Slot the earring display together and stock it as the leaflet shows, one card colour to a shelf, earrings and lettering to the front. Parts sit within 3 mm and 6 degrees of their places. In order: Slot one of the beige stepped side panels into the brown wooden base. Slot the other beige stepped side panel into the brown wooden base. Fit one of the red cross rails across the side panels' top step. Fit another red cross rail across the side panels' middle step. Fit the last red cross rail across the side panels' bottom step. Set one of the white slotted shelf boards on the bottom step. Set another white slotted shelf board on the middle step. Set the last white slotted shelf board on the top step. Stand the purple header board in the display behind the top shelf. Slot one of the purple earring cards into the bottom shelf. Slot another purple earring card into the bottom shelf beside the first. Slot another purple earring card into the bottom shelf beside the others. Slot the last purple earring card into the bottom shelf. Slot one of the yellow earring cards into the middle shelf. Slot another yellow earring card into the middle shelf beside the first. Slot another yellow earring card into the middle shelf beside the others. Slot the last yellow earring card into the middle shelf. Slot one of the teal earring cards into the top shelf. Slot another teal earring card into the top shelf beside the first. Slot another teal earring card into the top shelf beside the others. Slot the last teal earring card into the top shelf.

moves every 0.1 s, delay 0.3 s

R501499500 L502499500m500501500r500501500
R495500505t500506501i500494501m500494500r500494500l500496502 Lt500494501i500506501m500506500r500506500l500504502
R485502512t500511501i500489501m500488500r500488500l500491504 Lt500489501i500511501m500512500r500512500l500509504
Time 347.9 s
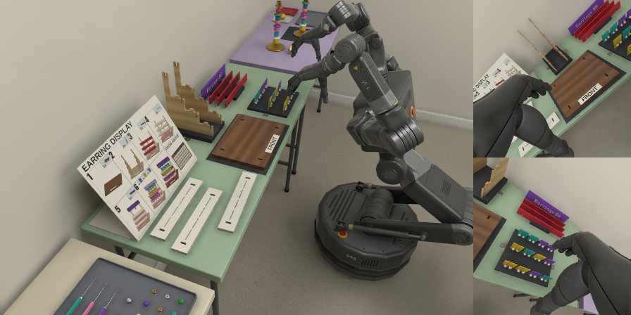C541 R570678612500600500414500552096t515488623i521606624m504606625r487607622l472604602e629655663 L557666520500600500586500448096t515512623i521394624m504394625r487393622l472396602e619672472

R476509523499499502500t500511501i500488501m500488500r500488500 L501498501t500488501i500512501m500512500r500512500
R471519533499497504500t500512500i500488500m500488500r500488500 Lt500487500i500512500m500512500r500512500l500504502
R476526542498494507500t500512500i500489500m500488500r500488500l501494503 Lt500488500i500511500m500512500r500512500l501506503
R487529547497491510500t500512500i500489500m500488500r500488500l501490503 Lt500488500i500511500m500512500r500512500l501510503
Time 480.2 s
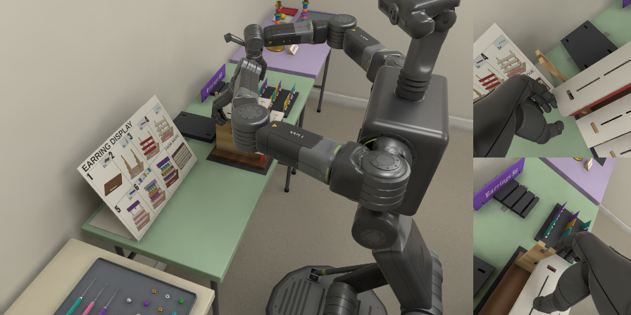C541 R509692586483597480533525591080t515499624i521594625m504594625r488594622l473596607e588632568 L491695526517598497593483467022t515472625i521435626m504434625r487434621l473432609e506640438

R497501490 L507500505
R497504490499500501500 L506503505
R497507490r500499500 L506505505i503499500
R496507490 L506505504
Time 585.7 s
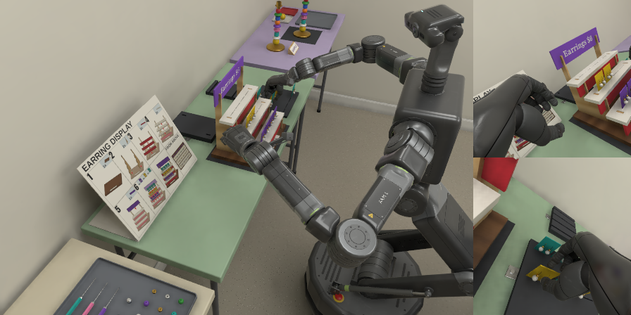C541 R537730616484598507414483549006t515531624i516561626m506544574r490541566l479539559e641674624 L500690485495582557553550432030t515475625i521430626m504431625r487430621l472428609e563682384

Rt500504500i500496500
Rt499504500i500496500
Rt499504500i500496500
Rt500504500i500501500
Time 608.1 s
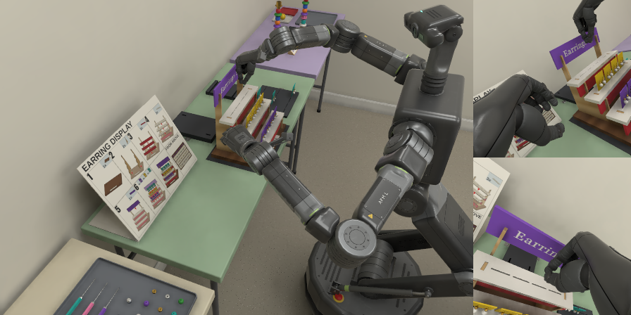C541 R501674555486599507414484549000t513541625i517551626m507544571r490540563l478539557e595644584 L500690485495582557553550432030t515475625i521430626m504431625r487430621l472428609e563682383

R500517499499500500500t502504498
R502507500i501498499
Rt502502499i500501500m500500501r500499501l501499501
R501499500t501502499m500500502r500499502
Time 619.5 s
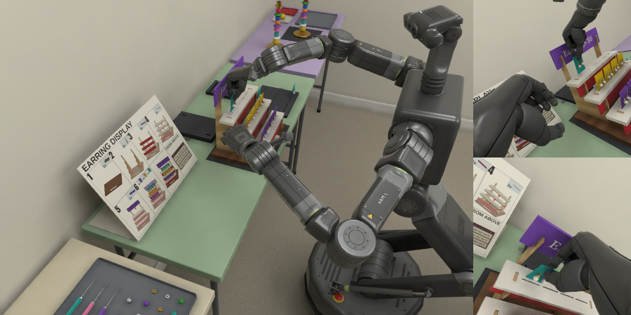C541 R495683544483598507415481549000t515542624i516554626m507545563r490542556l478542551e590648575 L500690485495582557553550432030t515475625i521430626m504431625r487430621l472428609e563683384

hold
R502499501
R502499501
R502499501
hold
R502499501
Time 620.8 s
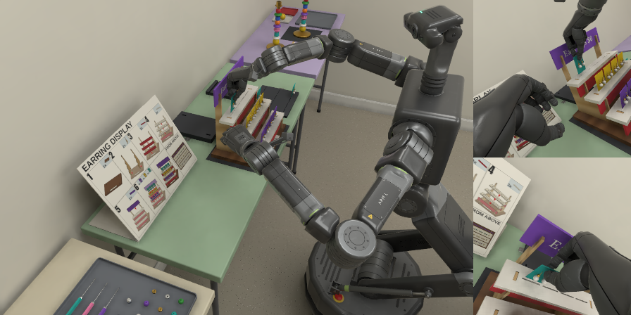C541 R495683544483598507415481549000t515542624i516554626m507545563r490542556l478542551e590648575 L500690485495582557553550432030t515475625i521430626m504431625r487430621l472428609e563683384

hold
R502499501
hold
hold
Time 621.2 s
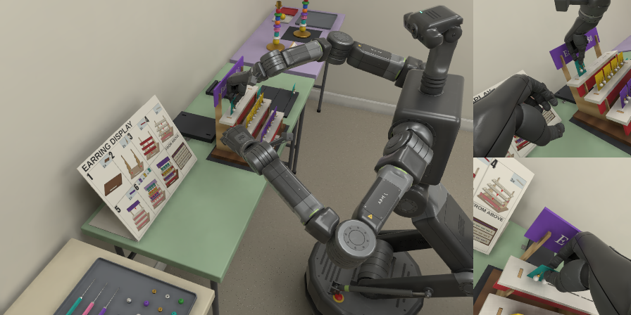C541 R495687544484598507414483549000t515542624i516554626m507545563r490542556l478542551e589650575 L500690485495582557553550432030t515475625i521430626m504431625r487430621l472428609e563683384

Rt501506498i501494498
Rt499500500i500499500
Rt500499500i500501500
Rt500498500i500502500
hold
Rt500498500i499503500
Rt500491500i499508500m500498503r500500503l501498502
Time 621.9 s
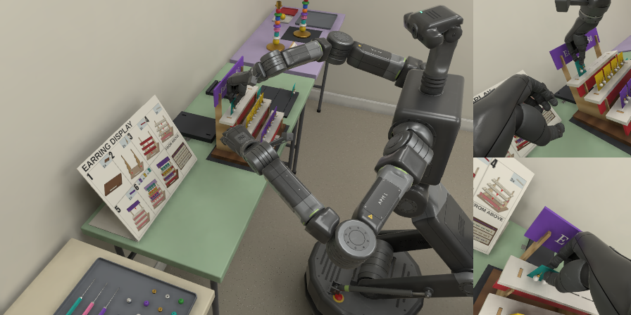C541 R495687544484598507415483549000t515541625i516556626m507545563r490542556l478542551e589650575 L500690485495582557553550432030t515475625i521430626m504431625r487430621l472428609e563683383

Ri499507500m500497505r500499503l500499503
Rm500500505r500498507l501498506
Rm500500504l500499504
hold
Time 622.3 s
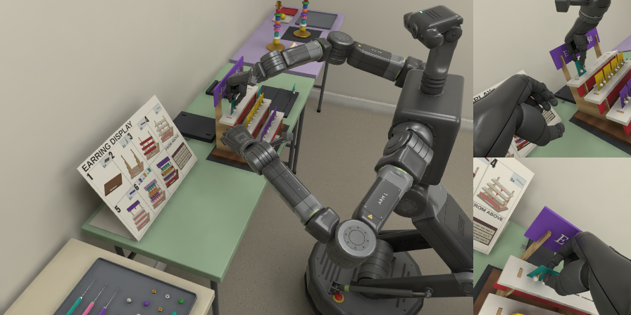C541 R495687544484598507415483549002t515535624i515561626m507544565r490542557l478541552e589650575 L500690485495582557553550432030t515475625i521430626m504431625r487430621l472428609e563683384

Rt500499500m499500502r500500502l500500502
R502491501m499500502r500500502
R503478503m500500502
R511473512m500500502r500500502l500500501
R525480527m500500502
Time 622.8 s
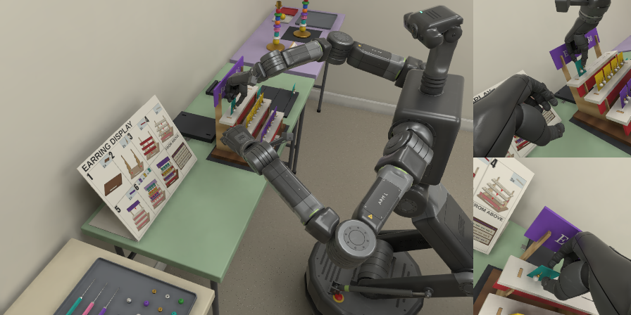C541 R495687544484598507415483549007t515531624i515564626m507543570r490540563l478540557e589650575 L500690485495582557553550432030t515475625i521430626m504431625r487430621l472428609e563683384

R534492541m500500502
R536499549l501499501
R534505551500499500500m500501502
R530509550
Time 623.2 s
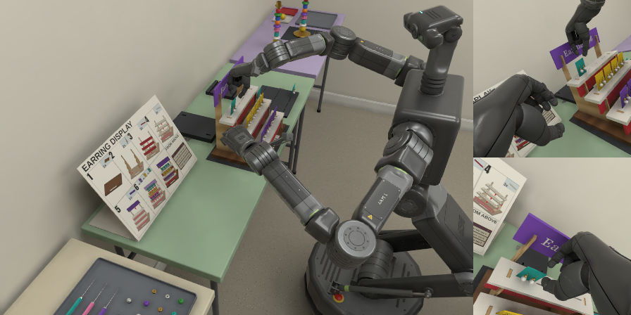C541 R499680548484598507415482549008t515531624i515564626m506543572r490540566l478540559e593646581 L500690484495582557553550432030t515475625i521430626m504431625r487430621l472428609e563683383

R527512550
R523514551
R520517553
R516520554
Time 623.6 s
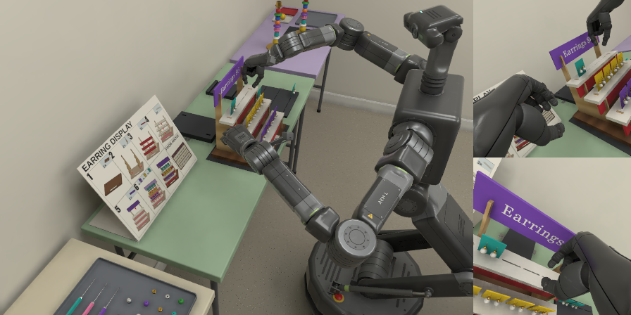C541 R512682568483598507414482548008t515531624i515564626m506543574r490540566l479539560e605647600 L500690485495582557553550432030t515475625i521430626m504431625r487430621l472428609e563683384

R512522553
R508524552
R505526551
R504530550
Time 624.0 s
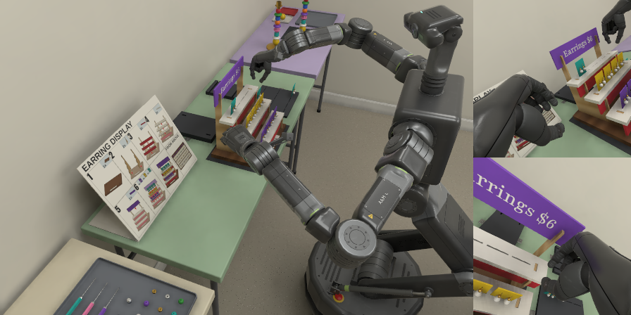C541 R519688588483598507414482548008t515531624i515564626m506544574r490540566l479539560e618653612 L500690485495582557553550432030t515475625i521430626m504431625r487430621l472428609e563683383

R502536545
R501542539
R500547530
R500550521
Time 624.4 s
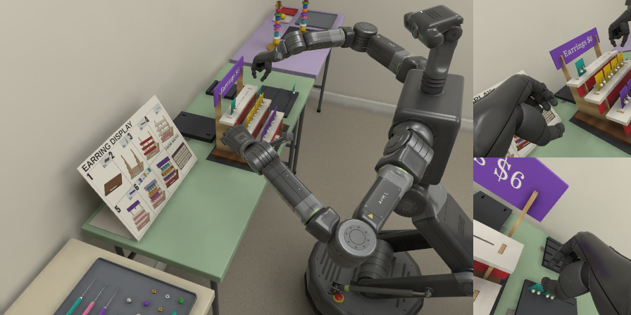C541 R521699609484598506414483548008t515531624i515564626m506544574r490540566l479539560e626659618 L500690485495582557553550432030t515475625i521430626m504431625r487430621l472428609e563683383

R500546512
R500536505
R500523502
R500513500
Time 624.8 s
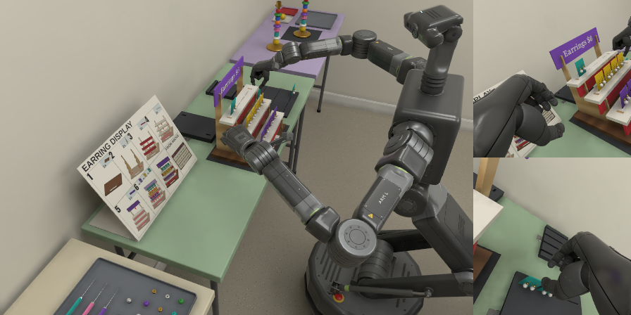C541 R521718621484598506414483548008t515531624i515564626m506544574r490540566l479539560e628668620 L500690485495582557553550432030t515475625i521430626m504431625r487430621l472428609e563683383

R500507500
hold
hold
hold
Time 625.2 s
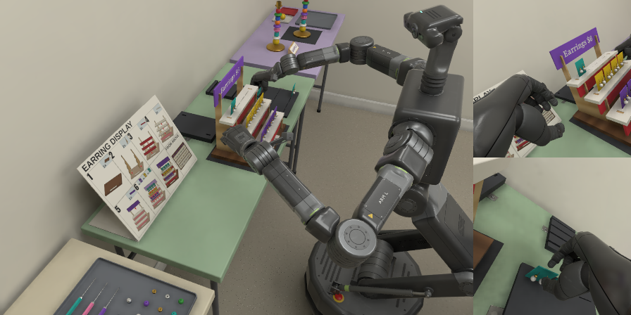C541 R521729623484598506414483548008t515531624i515564626m506544574r490540566l479539560e628673619 L500690485495582557553550432030t515475625i521430626m504431625r487430621l472428609e563682383

hold
hold
R501498499
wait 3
Rt501505500i501493500
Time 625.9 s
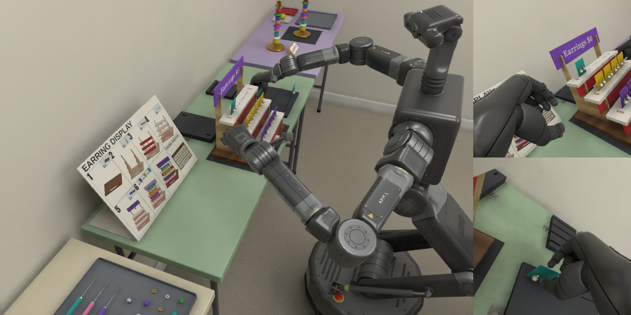C541 R520730623484598507414482548008t515531624i515564626m506544574r490540566l479539560e627674619 L500690485495582557553550432030t515475625i521430626m504431625r487430621l472428609e563683383

hold
Rt500505500i501492499
Rt500505500i501492499
Rt500504500
Rt500504500i500495500
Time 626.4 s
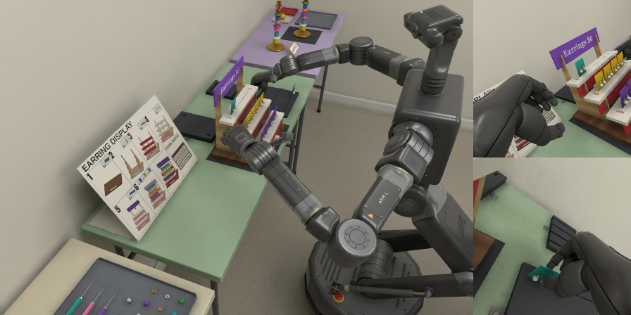C541 R520730622484598507414482548001t515535624i516558626m506544574r490540566l479539560e627674619 L500690485495582557553550432030t515475625i521430626m504431625r487430621l472428609e563683383

Rt500505500i500501500
Rt500501499i500498499
Rt500505498i501493498m500500499r500500499l500500499
Rt501508497i502487496m500500497r500500497l500500498
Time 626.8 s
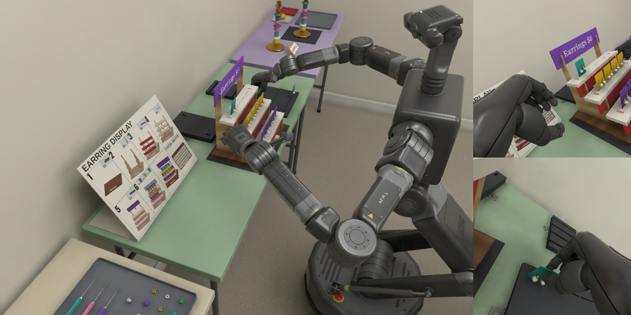C541 R520729622483598507414482548000t515539625i516553626m506544574r490540566l479539560e627674619 L500690485495582557553550432030t515475625i521430626m504431625r487430621l472428609e563683383

R501491500t501510496i502487495l501500497
R501477500m500500497r500500497
R501459499t501511496i502488495m500500497r500500497l501500497
R502447496m500500497
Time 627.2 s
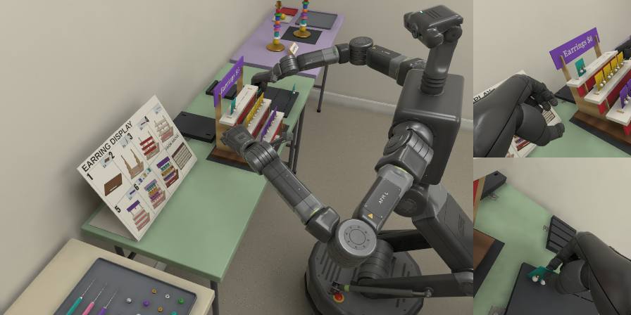C541 R520729622484598507414482548000t515540624i516552626m506544573r491540564l479539558e627674619 L500690485495582557553550432030t515475625i521430626m504431625r487430621l472428609e563683383

R501442492m500500497r500500497l500500498
R499442487m500500497r499500497l500500498
R498444480
R498447473m500500497r500501498l500501498
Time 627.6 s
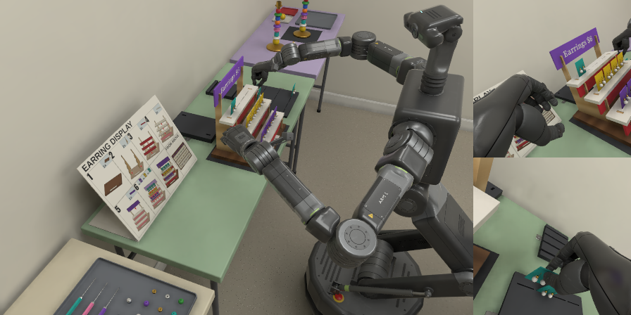C541 R520714621483598507414482548000t515540624i517552625m506544569r491540561l480539555e628668619 L500689485495582557553550432030t515475625i521430626m504431625r487430621l472428609e563682383

R498450466
R498455460t502511497m500500497r500501498
R497460456
R496466452m500501498r499501499l500501499
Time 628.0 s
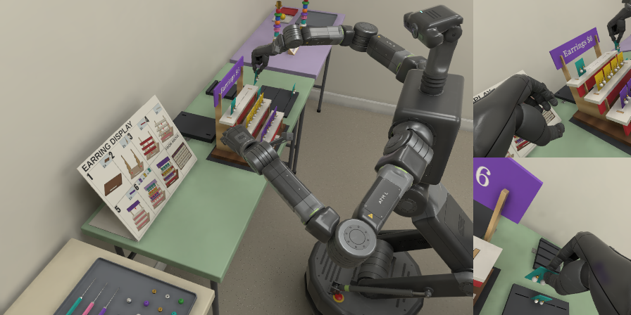C541 R519692613483598507414482548000t515540624i517552625m506544566r490540558l479540553e626658618 L500690485495582557553550432030t515475625i521430626m504431625r487430621l472428609e563683383

R492473449500500499500e476478478
R487481447
R481491447r500502499l500501499
R477502448
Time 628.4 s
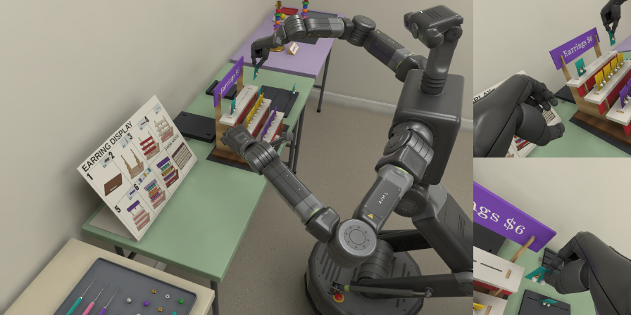C541 R517678595484598507414482548000t515540624i517552625m506545563r490541557l479540552e620650613 L500690485495582557553550432030t515475625i521430626m504431625r487430621l472428609e563683383

R474507449499500500500
R473510450
R476511455
R481512463500500500500
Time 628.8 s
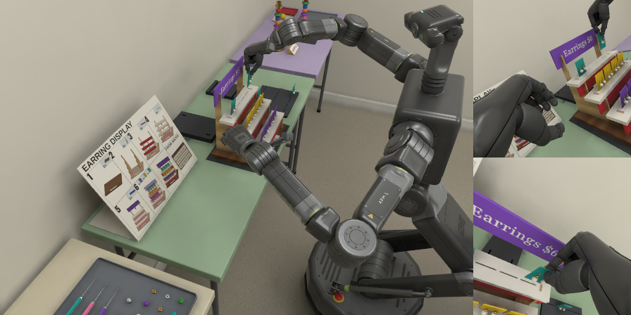C541 R509675574485599507414483548000t515540624i517552625m506545563r490543556l478542551e608645601 L500690485495582557553550432030t515475625i521430626m504431625r487430621l472428609e563682383

R489512477
R495509489
R500505499
hold
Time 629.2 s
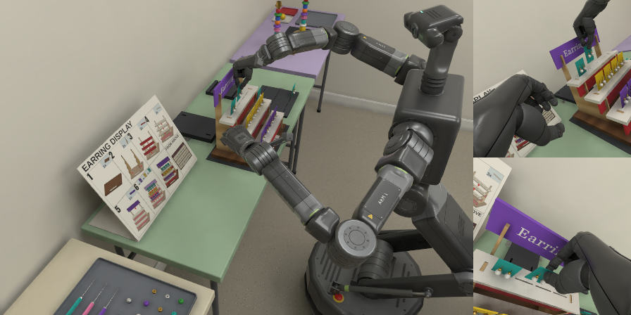C541 R500680557485599506414484549000t515540624i517552625m506545563r490543556l478542551e596646587 L500690485495582557553550432030t515475625i521430626m504431625r487430621l472428609e563682383

R502500501
hold
hold
R501503500500501499500
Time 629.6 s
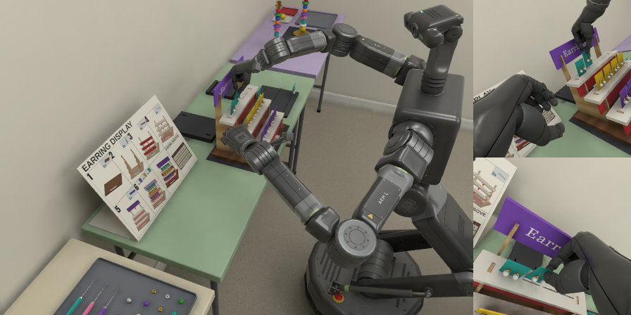C541 R499682556485599506414484549000t515540624i517552625m506545563r490543556l478542551e594647585 L500690485495582557553550432030t515475625i521430626m504431625r487430621l472428609e563682383

R502507501499501498500
R502510501
R501509501
R501505500
hold
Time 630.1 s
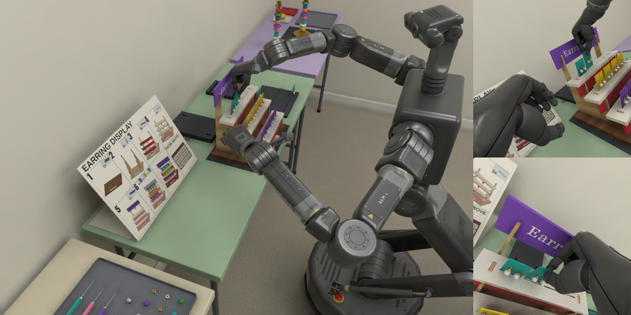C541 R499684555486599506414485549000t515540624i517552625m506545563r490543556l478542551e594648584 L500690485495582557553550432030t515475625i521430626m504431625r487430621l472428609e563682383

hold
Rt502505498i501494498
Rt499500500i500499500
Rt500499500i500501500
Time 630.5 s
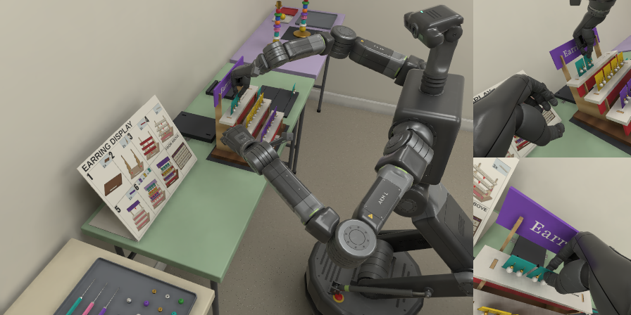C541 R499687556487599505414486549000t515540624i517552625m506545563r490543556l478542551e594649584 L500690485495582557553550432030t515475625i521430626m504431625r487430621l472428609e563682383

Rt500498500i500501500
Rt501498500i500502499
Rt501497500i500503500
Rt501492500i499509500m500499504r500499504l500499503
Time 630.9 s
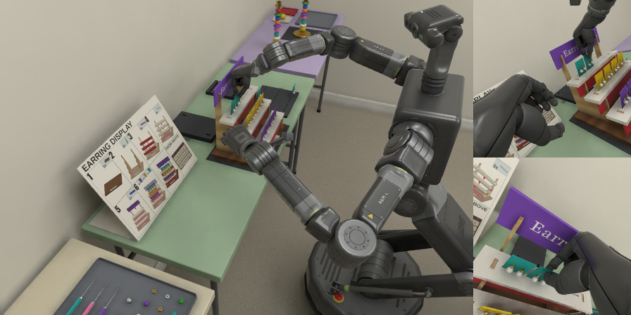C541 R499687555487599505414486549000t514539624i516554626m506545563r490543556l478542551e594649584 L500690485495582557553550432030t515475625i521430626m504431625r487430621l472428609e563682383

Rt500493500
Rm500499508r500497504l501498506
Rm500500505r500499505l500499504
Rm500501504r500499505l500500503
